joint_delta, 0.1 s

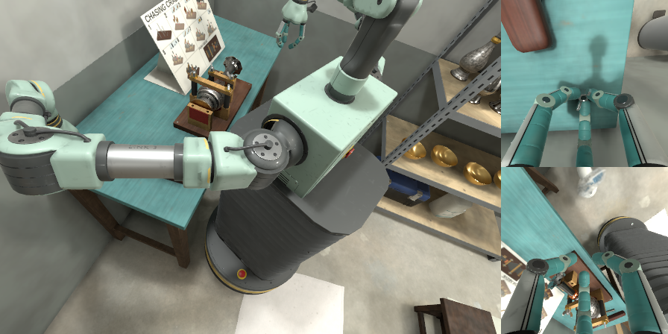R joints 110 66 -88 119 -120 131 47, 385 -337 1031, 0 0 -100, -76 65 0, 28, tips 0 -22 147, 19 11 147, -19 11 147. L joints 98 57 -119 76 -104 83 133, 525 464 817, 0 0 -100, -77 64 0, 10, tips 0 12 146, 13 -8 147, -11 -6 147. Torso joints 305. Base. Camera -83 478 1522, 27 -50 -83, -71 -68 18

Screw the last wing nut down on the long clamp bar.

Rt500500499i499499500m500500500 L516501499503498516494490t500490495i485509492m514507492 B500500500
